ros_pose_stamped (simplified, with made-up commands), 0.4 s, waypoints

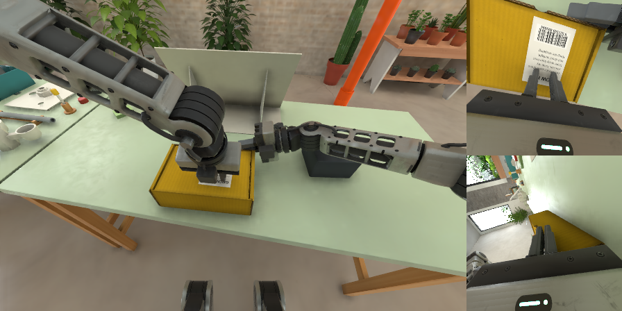R 471 -1 69, 9 95 -30, -2 -30 -95, 4. L 356 40 95, 26 -2 -97, -10 -100 0, 22. Base. Head 0 48. Camera 117 0 428, 67 0 -74, 0 -100 0
right_pose: {position: {x: 0.4712, y: -0.0006, z: 0.0692}, orientation: {x: -0.806, y: 0.035, z: -0.030, w: 0.590}}
right_gripper: {position: 0.0041}
left_pose: {position: {x: 0.3561, y: 0.0404, z: 0.0946}, orientation: {x: 0.990, y: -0.048, z: 0.131, w: 0.006}}
left_gripper: {position: 0.0218}
base: {forward: 0.0000, left: 0.0000, turn_left: 0.000}
head: {pan: 0.002, tilt: 0.837}

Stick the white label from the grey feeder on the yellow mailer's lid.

right_pose: {position: {x: 0.4732, y: -0.0006, z: 0.0672}, orientation: {x: -0.807, y: 0.036, z: -0.029, w: 0.589}}
right_gripper: {position: 0.0071}
left_pose: {position: {x: 0.3741, y: 0.0404, z: 0.0926}, orientation: {x: 0.991, y: -0.047, z: 0.129, w: 0.006}}
base: {forward: 0.0003, left: -0.0001, turn_left: 0.000}
head: {pan: 0.000, tilt: 0.837}
